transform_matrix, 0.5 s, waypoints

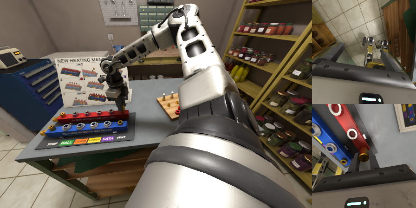R 429 -357 85, 0 0 -100, 30 -95 0, 26. L 305 264 319, 0 0 -100, 0 -100 0, 110. Base. Head -62 38. Camera 80 -76 428, 37 -69 -62, -88 -47 0
right matrix: 0.954 0.299 0.000 0.429 0.299 -0.954 -0.002 -0.357 -0.001 0.001 -1.000 0.085; gripper: 0.026
left matrix: 1.000 0.000 0.002 0.305 0.000 -1.000 0.000 0.264 0.002 0.000 -1.000 0.319; gripper: 0.110
base: 0.000 0.000 0.000
head: -1.081 0.669

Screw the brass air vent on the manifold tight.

right matrix: 0.754 -0.656 -0.002 0.432 -0.656 -0.754 0.000 -0.358 -0.001 0.001 -1.000 0.086; gripper: 0.021
left matrix: 1.000 0.000 0.001 0.305 0.000 -1.000 0.000 0.264 0.001 0.000 -1.000 0.318
